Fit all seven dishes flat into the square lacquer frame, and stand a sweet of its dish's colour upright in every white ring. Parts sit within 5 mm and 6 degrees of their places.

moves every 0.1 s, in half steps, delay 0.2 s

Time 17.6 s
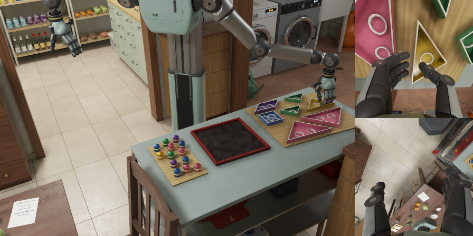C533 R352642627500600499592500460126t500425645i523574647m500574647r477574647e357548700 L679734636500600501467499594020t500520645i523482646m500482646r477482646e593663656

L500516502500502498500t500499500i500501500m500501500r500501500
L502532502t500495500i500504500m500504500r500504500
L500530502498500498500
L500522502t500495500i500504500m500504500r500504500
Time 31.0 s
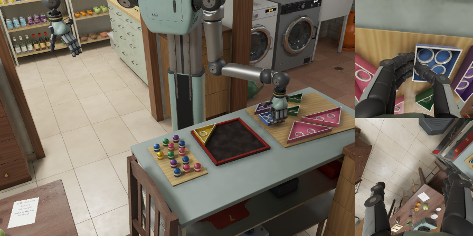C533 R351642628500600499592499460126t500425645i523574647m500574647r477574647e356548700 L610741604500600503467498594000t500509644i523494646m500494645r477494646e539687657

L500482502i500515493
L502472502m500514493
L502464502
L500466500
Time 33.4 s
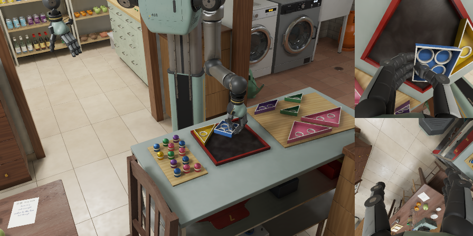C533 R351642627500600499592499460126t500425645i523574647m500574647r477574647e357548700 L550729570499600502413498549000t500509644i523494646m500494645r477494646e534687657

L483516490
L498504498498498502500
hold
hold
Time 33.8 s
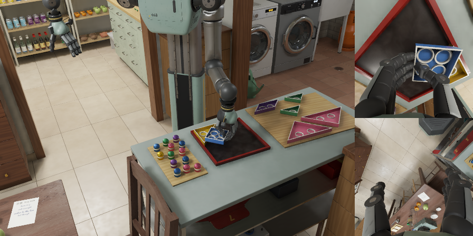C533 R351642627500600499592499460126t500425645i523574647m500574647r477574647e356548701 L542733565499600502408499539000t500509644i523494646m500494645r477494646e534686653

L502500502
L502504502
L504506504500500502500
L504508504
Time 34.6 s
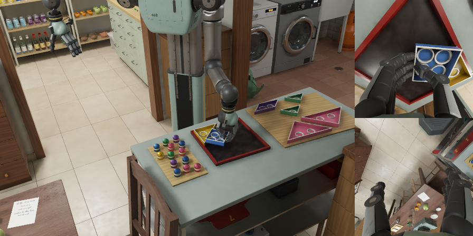C533 R351642628500600499592499460126t500425645i523574647m500574647r477574647e356548700 L542736566498600502408498539000t500509644i523494646m500494645r477494646e534687654

L500510502
L500510502
L502510502
L502508502
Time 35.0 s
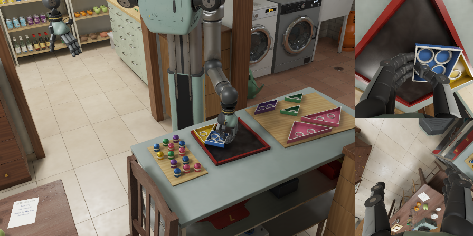C533 R351642628500600499592499460126t500425645i523574647m500574647r477574647e356548700 L542738566498600502408498539000t500509644i523494646m500494645r477494646e533687654

L500508502
L498510500
L498508500
L500502500i500516492m500514494
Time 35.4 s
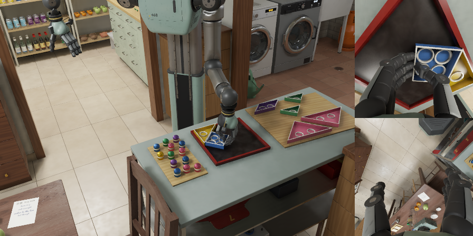C533 R351642628500600499592499460126t500425645i523574647m500574647r477574647e356548700 L542741566498600502408498539000t500509644i523494646m500494645r477494646e533687654

hold
hold
Lt500479488i500513494m500511495r500511495
L500498500t500492496i500505498m500504498r500504498
Lt500501500i500499500m500499500r500499500
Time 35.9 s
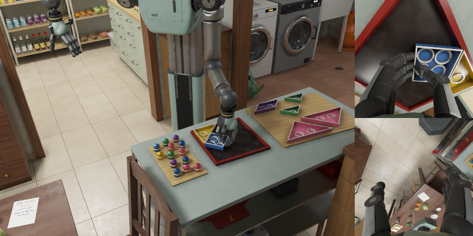C533 R351642628500600499592499460126t500425645i523574647m500574647r477574647e356548700 L542742565498600502408498539000t500509644i523495646m500494646r477494646e533687654

L500500500
Li500499500m500499500
L502500502t500500499i500499500r500499500
Lt500502500i500497500m500497500r500498500
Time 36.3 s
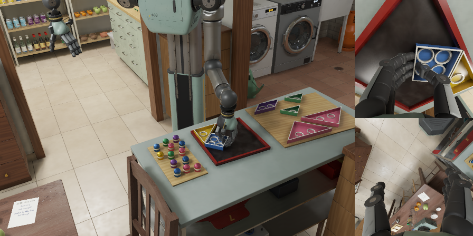C533 R351642628500600499592499460126t500425645i523574647m500574647r477574647e356548700 L541742565498600502408498539001t500511644i523493646m500493646r477492646e533687654

L502498502t500507500i500492500m500492500r500492500
L502482502t500510500i500490500m500491500r500491500
L505464506498502500500t500507500
L518450520498506500500t500503501
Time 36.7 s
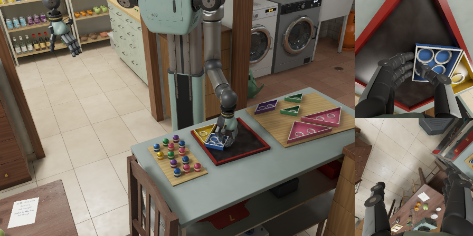C533 R351642628500600499592499460126t500425645i523574647m500574647r477574647e356548700 L542742565498600502408498539006t500513644i523490646m500490646r477490646e533687654

L539444542500512500500t500501501m500498501e490502521
L561458564500520500500e486502536
L575480578500526500500
L580494584500528500500
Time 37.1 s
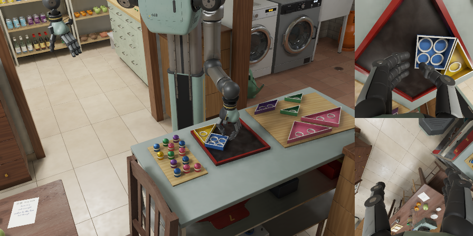C533 R351642627500600499592499460126t500425645i523574647m500574647r477574647e356548700 L546732570498600501410498543019t500520645i523482646m500483646r477483646e532687657

L582500585500528500500
L582500585500526500500
L582500585500528498500
L582500584500528498500e493496529
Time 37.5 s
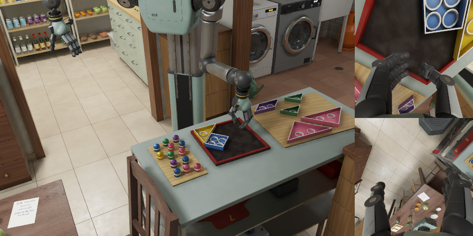C533 R351642628500600499592499460126t500425645i523574647m500574647r477574647e356548700 L562729587498600501421498561020t500520645i523482646m500482647r477482646e527687668

L582500585502528498500e512498533
L582500585502528498500e520498534
L582502585500528500500e521498528
L584500585500528498500e511500509
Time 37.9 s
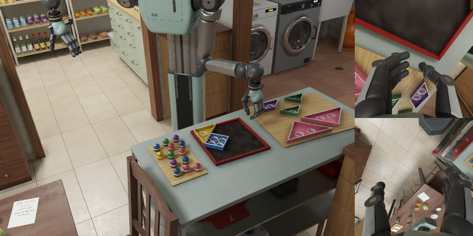C533 R351642628500600499592499460126t500425645i523574647m500574647r477574647e356548700 L580729606499600501435499576020t500520645i523482646m500482647r477482646e524686674

L580502584500528498500e501502490
L578506582500528500500
L573510576502528498500
L552520555502522498500
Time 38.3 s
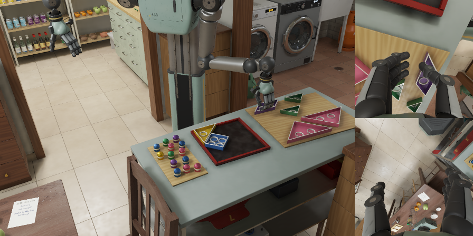C533 R351642628500600499592499460126t500425645i523574647m500574647r477574647e356548700 L598729625499600500452499588020t500520645i523482646m500482647r477482646e526686675

L532526533500514498500
L514518515
hold
L500500502502500500500
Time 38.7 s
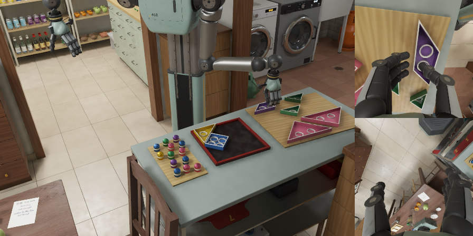C533 R351642628500600499592499460126t500425645i523574647m500574647r477574647e356548700 L610733637500600500466500594020t500520645i523482646m500482647r477482646e527687670

hold
hold
L504518498t500498500i500501500m500503499r500501500
L504534498t500495500i500505500m500506499r500504500
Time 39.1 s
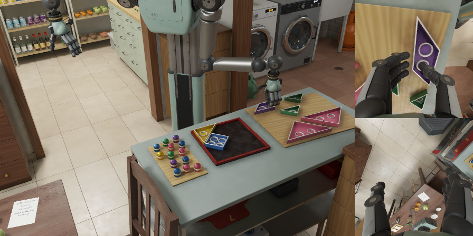C533 R351642628500600499592499460126t500425645i523574647m500574647r477574647e356548700 L610734637500600501467499594020t500520645i523482646m500482647r477482646e527687671

L504534498t500495500m500506500
L502524500t500495500i500505500r500504500
L500512502498500498500t500495500i500505500m500504500r500504500
Lt500495500i500505500m500505500r500504500
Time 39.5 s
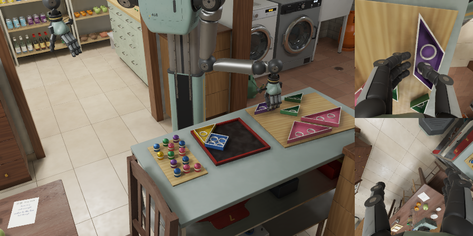C533 R351642628500600499592499460126t500425645i523574647m500574647r477574647e356548700 L611739637500600501467499594013t500517645i523485646m500487646r477485646e527687670

Lt500495500i500505500m500505500r500504500
Lt500495500i500505500m500505500r500504500
Lt500495500i500505500m500505500r500504500
Lt500500499m500501500r500504501
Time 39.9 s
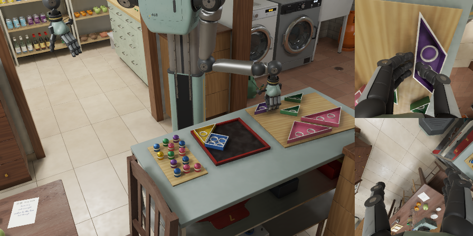C533 R351642628500600499592499460126t500425645i523574647m500574647r477574647e356548700 L610741637501600500467500594003t500512645i523491647m500491647r477489646e526687669

Lt500500499i500500499r500504500
Lt500487494i500506497m500507497r500504498
Lt500476488i500511495m500513494r500509495
L502500502t500468480i500516492m500517491r500514492
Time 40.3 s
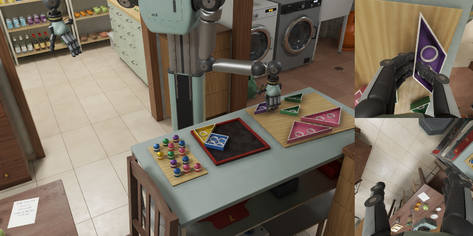C533 R351642628500600499592499460126t500425645i523574647m500574647r477574647e356548700 L610741637501600500467500594001t500512645i523493647m500493647r477493647e526687669

Lt500470481i500516492m500518491
hold
L502492502t500472482
L502482502
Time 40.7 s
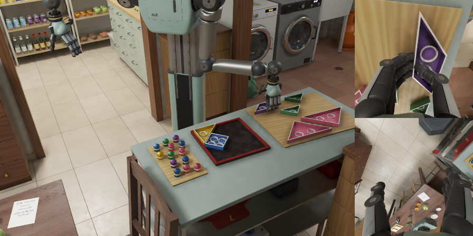C533 R351642628500600499592499460126t500425645i523574647m500574647r477574647e356548700 L611741637501600500467500594000t500508645i523494646m500494647r477493646e526687669

L502472502
L500466502
L500466502
L500472500
